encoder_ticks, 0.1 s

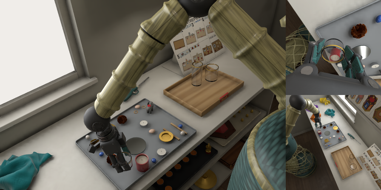R joints 134 -11 42 103 -32 -54 10, 571 154 94, -14 -19 -97, 81 -59 0, 60. Torso joints 605. Base. Camera 3 439 876, 64 -46 -61, -63 -77 -8
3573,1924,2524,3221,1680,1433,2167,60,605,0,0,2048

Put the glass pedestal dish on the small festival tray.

3582,1964,2503,3243,1678,1434,2178,55,605,0,0,2048
